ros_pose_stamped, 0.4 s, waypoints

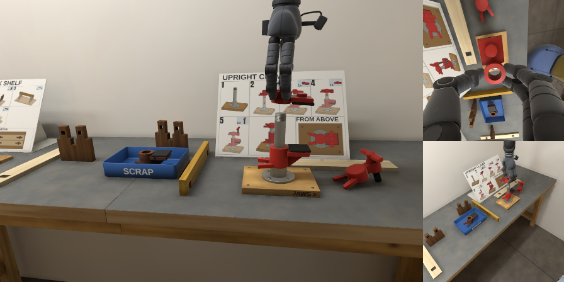R 884 -155 240, -1 1 -100, -100 -8 0, 34, tips 0 -28 176, 15 29 178, -15 27 177. Base. Camera 241 -303 311, 85 45 -29, 46 -89 -3
pose: {position: {x: 0.8840, y: -0.1546, z: 0.2402}, orientation: {x: -0.736, y: 0.677, z: 0.006, w: 0.003}}
gripper: {position: 0.0339}
thumb: {thumb_x: 0.0000, thumb_y: -0.0284, thumb_z: 0.1757}
index: {index_x: 0.0152, index_y: 0.0287, index_z: 0.1779}
middle: {middle_x: -0.0152, middle_y: 0.0272, middle_z: 0.1773}
base: {forward: 0.0000, left: 0.0000, turn_left: 0.000}

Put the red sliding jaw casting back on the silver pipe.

pose: {position: {x: 0.8846, y: -0.1550, z: 0.2279}, orientation: {x: -0.739, y: 0.673, z: 0.001, w: 0.005}}
gripper: {position: 0.0198}
thumb: {thumb_x: 0.0000, thumb_y: 0.0001, thumb_z: 0.1640}
index: {index_x: 0.0152, index_y: 0.0048, index_z: 0.1699}
middle: {middle_x: -0.0152, middle_y: 0.0052, middle_z: 0.1703}
